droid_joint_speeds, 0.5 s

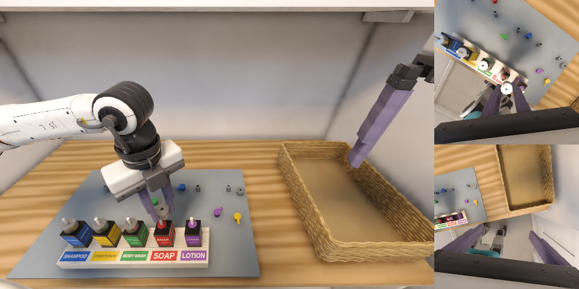R joints 141 36 -112 96 -50 97 -125, 405 -173 393, 0 0 -100, 0 -100 0, 128. L joints 87 61 -74 135 -81 100 135, 315 225 202, 0 -1 -100, 88 -48 0, 29. Torso joints 400. Base. Head 20 37. Camera 151 30 563, 75 27 -60, 34 -94 0

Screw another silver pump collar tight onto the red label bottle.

[0.00, 0.00, 0.00, 0.00, 0.00, 0.00, 0.00, 0.00, -0.06, 0.12, -0.03, 0.05, -0.07, -0.05, 0.15, 0.84, 0.000, 0.000, 0.000, 0.000, 0.00, 0.00]
